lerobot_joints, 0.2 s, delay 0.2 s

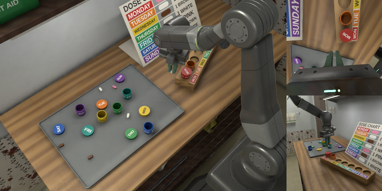R joints 1 36 87 0 57 -111, 549 -71 950, 0 1 -100, -94 -34 0, 9. Torso joints 451. Base. Camera 45 540 1856, 44 -39 -81, -68 -74 -2
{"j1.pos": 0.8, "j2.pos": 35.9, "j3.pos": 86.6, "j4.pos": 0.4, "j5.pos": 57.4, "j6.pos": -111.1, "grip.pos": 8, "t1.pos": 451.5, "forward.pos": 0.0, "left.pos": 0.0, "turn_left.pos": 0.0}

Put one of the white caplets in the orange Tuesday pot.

{"j1.pos": 11.6, "j2.pos": 38.0, "j3.pos": 84.0, "j4.pos": 0.1, "j5.pos": 57.9, "j6.pos": -121.6, "grip.pos": 0, "t1.pos": 451.4, "forward.pos": 0.0, "left.pos": -0.1, "turn_left.pos": 0.0}
